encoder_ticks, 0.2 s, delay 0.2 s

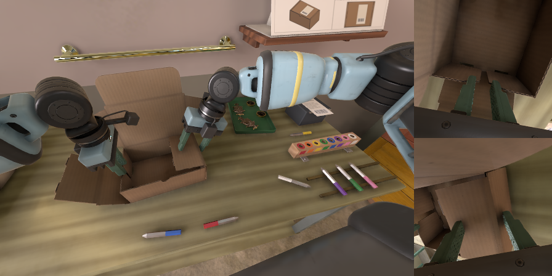R joints 136 35 -104 101 111 -58 58, 525 -67 84, 0 44 -90, 3 -90 -44, 60. L joints 122 35 -83 104 90 -93 -20, 515 136 81, 2 -5 -100, -100 -3 -2, 24. Torso joints 289. Base. Head -17 46. Camera 224 -24 431, 67 -20 -72, -29 -96 0
3595,2446,862,3196,3314,1388,2703,60,3435,2448,1107,3228,3067,988,1820,24,289,0,0,2048,1854,2570

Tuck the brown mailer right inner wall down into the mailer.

3645,2355,806,3163,3280,1316,2773,55,3420,2447,1095,3221,3059,996,1812,25,290,0,0,2048,1854,2570
